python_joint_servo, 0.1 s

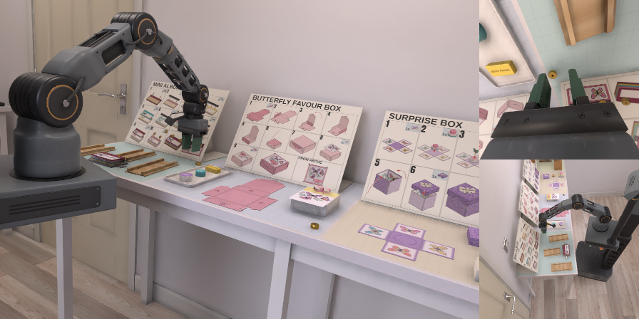R joints -18 49 77 1 54 4, 581 174 67, -2 0 -100, -25 97 1, 34. Torso joints 534. Camera -195 -920 356, 66 71 -23, 74 -66 9
arm.servo_j([-0.319, 0.856, 1.350, 0.012, 0.951, 0.063])
arm.gripper.move(0.034)
torso.move(0.534)

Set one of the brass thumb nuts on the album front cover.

arm.servo_j([-0.291, 0.925, 1.253, -0.004, 0.964, -0.005])
